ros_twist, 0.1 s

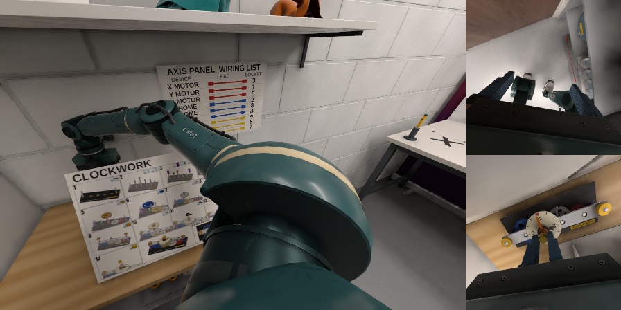R 618 -364 898, 1 0 -100, -85 -53 -1, 17. L 292 112 665, 10 -6 -99, 13 -99 7, 110. Base. Head -72 34. Camera 56 -84 1310, 25 -78 -57, -95 -31 0

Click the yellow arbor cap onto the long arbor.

right_twist: {linear: {x: 0.001, y: -0.001, z: -0.020}, angular: {x: -0.03, y: 0.08, z: 0.00}}
right_gripper: {position: 0.000}
left_twist: {linear: {x: 0.000, y: 0.000, z: 0.000}, angular: {x: 0.00, y: 0.00, z: 0.00}}
left_gripper: {position: 0.110}
cmd_vel: {linear: {x: 0.000, y: 0.000}, angular: {z: 0.00}}
head: {pan: 0.00, tilt: 0.00}
